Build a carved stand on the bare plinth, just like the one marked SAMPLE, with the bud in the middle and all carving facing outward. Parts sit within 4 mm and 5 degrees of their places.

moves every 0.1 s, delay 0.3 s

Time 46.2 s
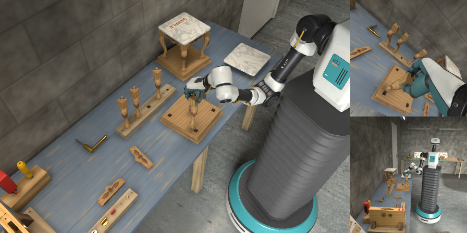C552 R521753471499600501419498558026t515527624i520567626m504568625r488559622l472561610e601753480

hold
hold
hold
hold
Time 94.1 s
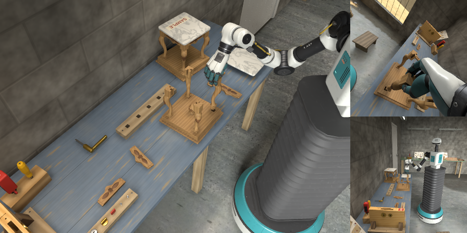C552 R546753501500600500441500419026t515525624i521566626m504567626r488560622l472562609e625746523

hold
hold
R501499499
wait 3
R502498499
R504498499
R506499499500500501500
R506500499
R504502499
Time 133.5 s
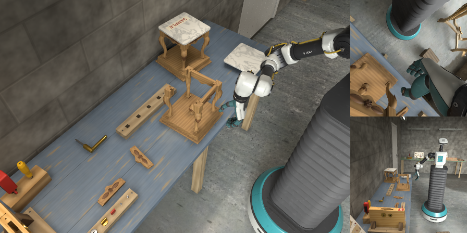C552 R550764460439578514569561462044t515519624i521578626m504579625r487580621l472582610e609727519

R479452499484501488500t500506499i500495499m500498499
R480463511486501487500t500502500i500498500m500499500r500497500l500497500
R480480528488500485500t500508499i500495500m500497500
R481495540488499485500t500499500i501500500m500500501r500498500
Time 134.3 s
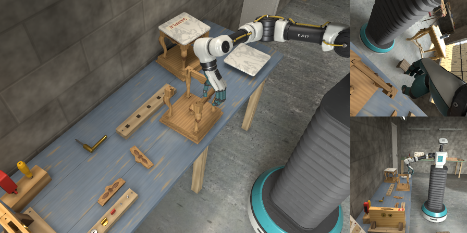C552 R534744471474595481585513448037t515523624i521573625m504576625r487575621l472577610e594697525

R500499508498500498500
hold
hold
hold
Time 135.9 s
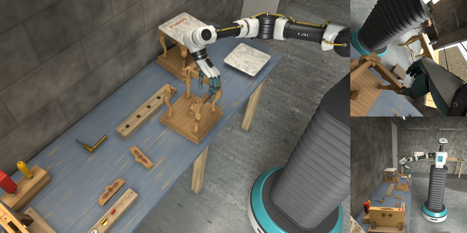C552 R532744480482594471586500448039t515520624i521574625m504574625r487575621l472577610e594696525

R501527500t500501500m501500500r500498500l500498500
R501524499t500505499i500498500m500499500
R502520499t500501500i501500500
R502511499t500504500i500498500m500499500
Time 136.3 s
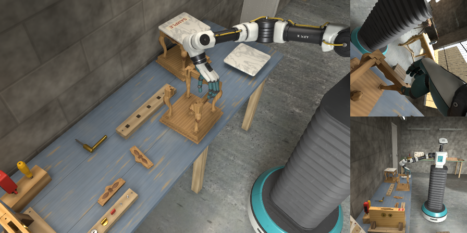C552 R532753480483594470586500449038t515520624i521573625m504574625r487574621l472576610e594703522

Rt500498500i500499500m500499500
Ri499500500
R502498500t500504500i500495500m500495500r500495500l500496500
Rt500504500
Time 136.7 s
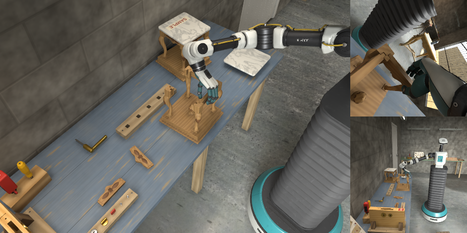C552 R532761480483594470586500449034t515524624i521572625m504573625r487573621l472575610e595707520

Ri500495500m500495500r500495500l500496500
Rt500504500i500495500m500495500r500495500l500495500
Ri500495500m500495500r500495500l500495500
Rt500503500i500495500m500495500r500495500l500494500
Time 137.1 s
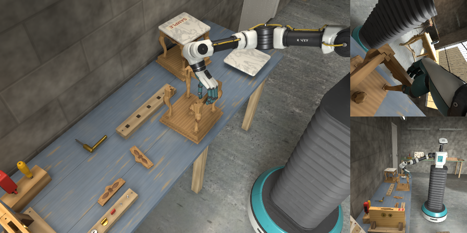C552 R532761480482594470586500449027t515526624i521567625m504568625r487568621l472572610e595707520

Rt500504500i500495500m500495500r500495500l500494500
Ri500495500m500495500r500495500l501494500
Rt500499500i500500499m500495500r500495500l501494500
Ri500500499m500495500r500495500l500494500
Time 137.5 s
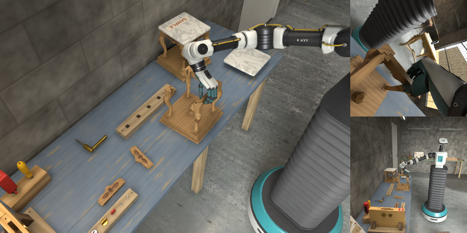C552 R532761480482594470586500449018t515529624i521562626m504562625r487562621l472565610e595707520

Rm500495500r500495500l500494500
Rm500495500r500495500l500494500
Rt500506499i500498500m500499499r500499500l500499500
Rt501515496i500494498m500499498
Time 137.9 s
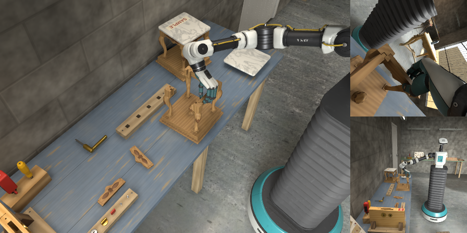C552 R532761481482594470586500449016t515528624i521562625m504557626r487556622l472558610e595707520

Rt502522493i499491497m500497497r500501500
Ri499491497m500494497
Ri499490497m501493497r501497499
hold
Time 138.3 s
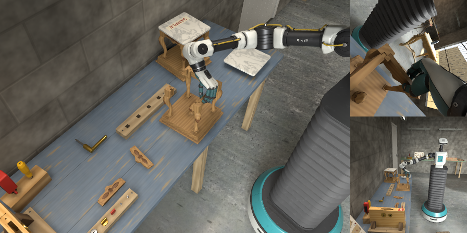C552 R532761481482594470586500449013t515531624i521561625m504557625r487554622l472555610e595707520

Ri500489496
Rt501518494m500493497
hold
hold
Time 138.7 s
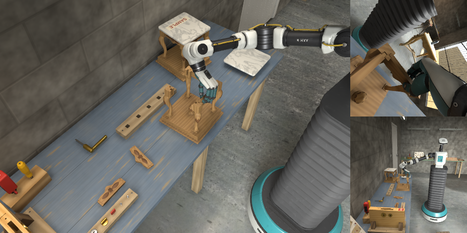C552 R532761481482594470586500449011t516532624i520561625m504556625r488554621l472556610e595707520

R501484499
R501470500
R500462501501502500500
R498465503502505499500
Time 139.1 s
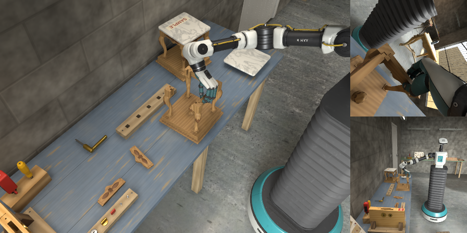C552 R532760480482594470586500449011t516532624i521560625m504556625r488553621l472556610e594706520

R493476506505511499500
R489489509507516499500
R487497510508518500500
R486498511508519500500
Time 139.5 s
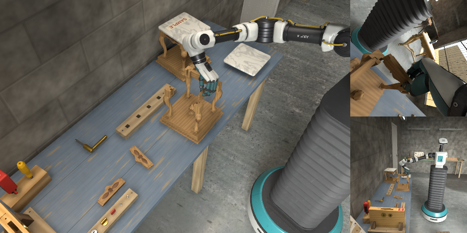C552 R531747482482595473583501445011t516532624i521560625m504556625r488553621l472556610e594698524

R486497512507519500500
R486496512507519500500
R486495512507519500500
R487495511506520500500
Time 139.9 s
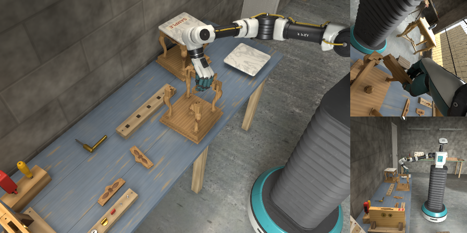C552 R524746487477597491564508424011t516532624i521560625m504556625r488553621l472556610e594696524

R487495511505520501500
R487494512505519501500
R487493512504519501500
R487493512504520501500
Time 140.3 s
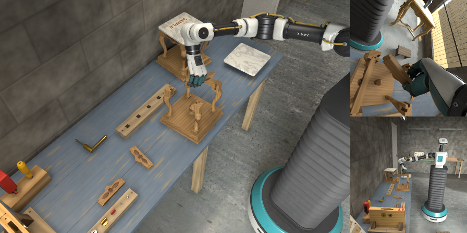C552 R517745493477597506541515410011t516532624i521560625m504556625r488553621l472556610e593695524

R487493513504520502500
R487492513503520502500
R488491513502520502500
R489491512502520502500t500518494i500490497r500498499
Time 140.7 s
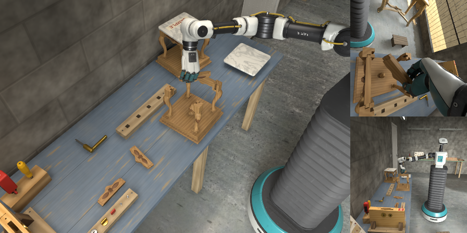C552 R512743498479596516517520404011t516532624i521560625m504556625r488553621l472556610e593695524

R492493511503520501500
R495496510503519500500
R499499508504519498500
R503502506505519496500
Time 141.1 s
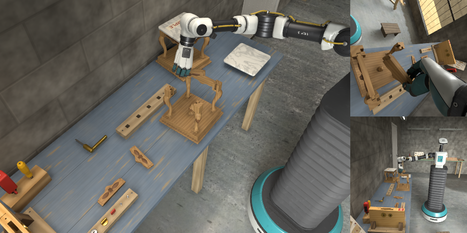C552 R506740504483595525489523403011t516532624i521560625m504556625r488553621l472556610e593694524

R506504505505519496500
R506504505504519496500
R506503505504519497500
R506503504504520497500
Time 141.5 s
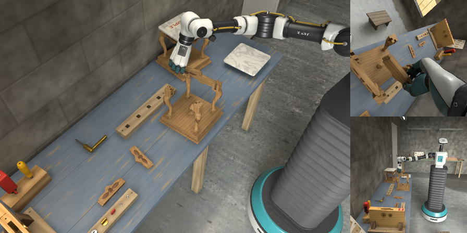C552 R506741508495594533464530411011t516532624i521560625m504556625r488553621l472556610e593695524

R505503504505520498500
R505503504504520499500
R504501503504519500500
R504501503504519501500
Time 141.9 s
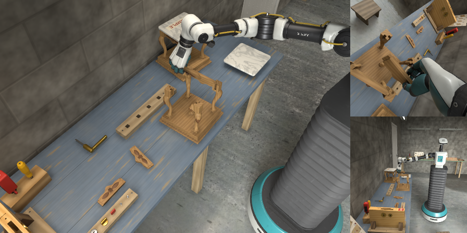C552 R508743510509592538443536426011t516532624i521560625m504556625r488553621l472556610e594698523

R504501502504520502500
R503500503504520502500
R503500503503520503500
R502500503503520504500
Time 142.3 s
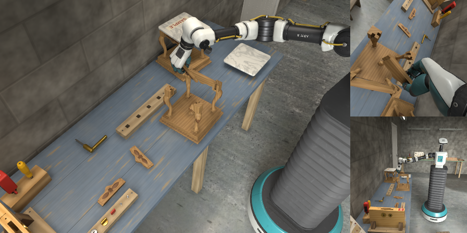C552 R509745512520590539425540447011t516532624i521560625m504556625r488553621l472556610e594699524

R502499503503519505500
R502498502503519505500
R501498502502519506500
R500499501502519506500
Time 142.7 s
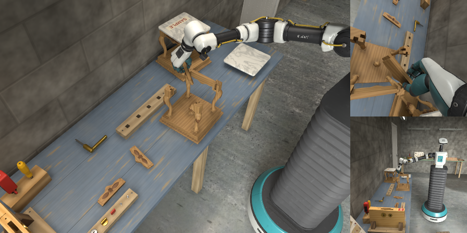C552 R509745513527589536411538473011t516532624i521560625m504556625r488553621l472556610e595701524

R500498501502518507500
R500497501502518508500t499518494i499489496
R500497501502518509500
R500497501501518509500
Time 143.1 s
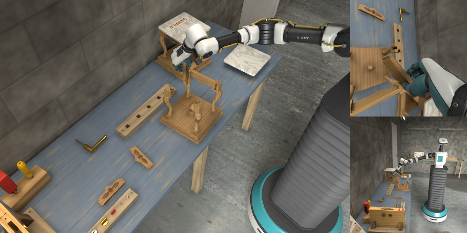C552 R509745514529591531405530499011t516532624i521560625m504556625r488553621l472556610e595704522

R500496501501517510500
R499495501501516510500
R500496500500510507500
hold
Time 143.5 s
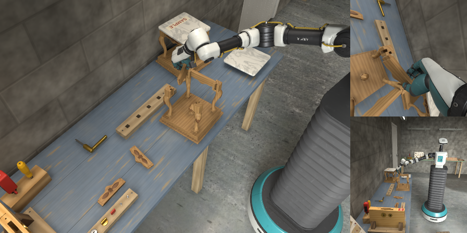C552 R508745514524593526405518524011t515532624i521560625m504556625r488553621l472556610e596705523

hold
hold
R500496500500506504500
R499495501500512508500
